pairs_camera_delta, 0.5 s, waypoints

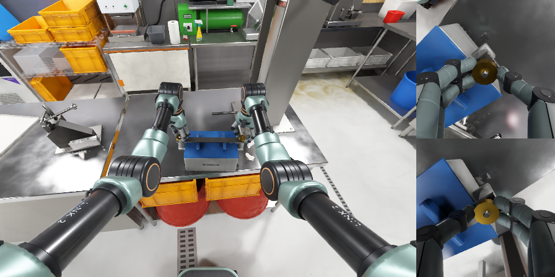R 156 -7 783, 0 65 76, 88 36 -31, 22, tips 0 -20 145, 12 18 147, -12 20 146. L -129 -9 786, 0 65 76, -75 -51 43, 22, tips 0 20 146, 12 -19 147, -12 -18 146. Base. Head 0 49. Camera 753, 0 -65 -76

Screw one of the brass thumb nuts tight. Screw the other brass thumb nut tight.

R: position x=-1 y=+0 z=-1 rotation rx=-0.2 ry=+27.1 rz=+31.9 grip=-14 thumb thumb_x=+0 thumb_y=+9 thumb_z=-3 index index_x=+0 index_y=-6 index_z=-2 middle middle_x=+0 middle_y=-8 middle_z=-3 | L: position x=+1 y=+0 z=+0 rotation rx=-0.1 ry=+27.4 rz=+31.9 grip=-14 thumb thumb_x=+0 thumb_y=-10 thumb_z=-3 index index_x=+0 index_y=+11 index_z=-4 middle middle_x=+0 middle_y=+6 middle_z=-2 | base forward=+0 left=-1 turn_left=+0.0
